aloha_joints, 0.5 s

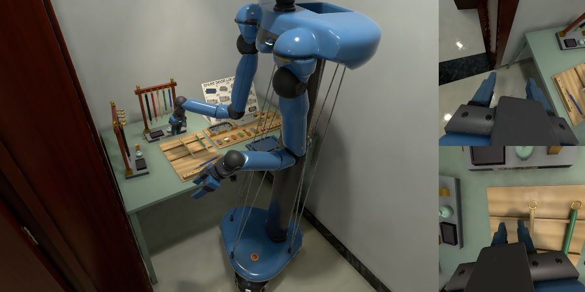R joints 28 2 96 1 -83 36, 458 -415 918, 24 -11 -97, -88 -45 -16, 24. L joints 16 -21 135 24 -79 -24, 421 222 1063, 62 -23 -75, -23 -97 11, 62. Torso joints 822. Base. Camera 490 962 1851, -17 -77 -61, -97 23 -1
[0.280, -0.367, 2.358, 0.415, -1.387, -0.417, 0.66, 0.492, 0.035, 1.678, 0.013, -1.450, 0.622, 0.25, 0.822, 0.000, 0.000, 0.000]

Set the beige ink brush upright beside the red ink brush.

[0.280, -0.367, 2.359, 0.415, -1.387, -0.417, 0.65, 0.515, 0.066, 1.564, 0.002, -1.625, 0.759, 0.25, 0.822, 0.000, 0.000, 0.000]
